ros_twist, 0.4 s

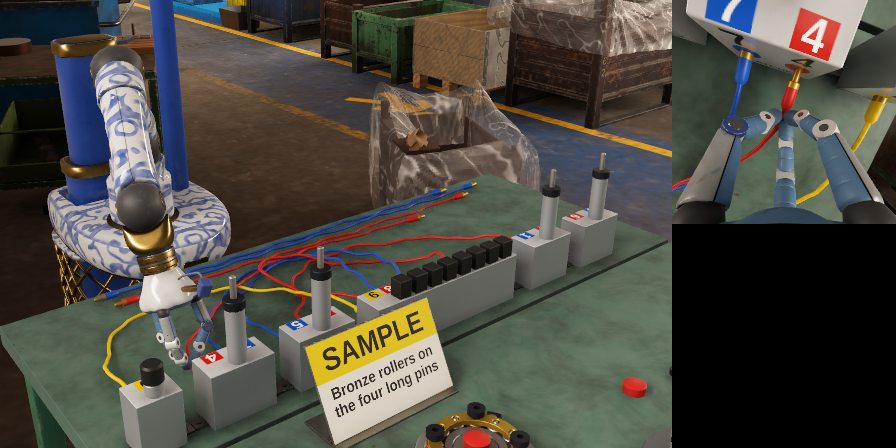R 650 -202 56, 34 5 -94, -20 -97 -13, 0, tips 0 -12 147, 6 5 148, -3 5 145. Base. Camera 1654 -671 764, -73 56 -40, 61 79 -1

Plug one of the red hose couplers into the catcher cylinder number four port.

twist: {linear: {x: 0.025, y: 0.001, z: 0.000}, angular: {x: 0.00, y: 0.00, z: 0.00}}
gripper: {position: 0.034}
thumb: {thumb_x: 0.000, thumb_y: 0.014, thumb_z: -0.011}
index: {index_x: -0.012, index_y: -0.007, index_z: -0.020}
middle: {middle_x: 0.015, middle_y: -0.007, middle_z: -0.018}
cmd_vel: {linear: {x: 0.000, y: 0.000}, angular: {z: 0.000}}
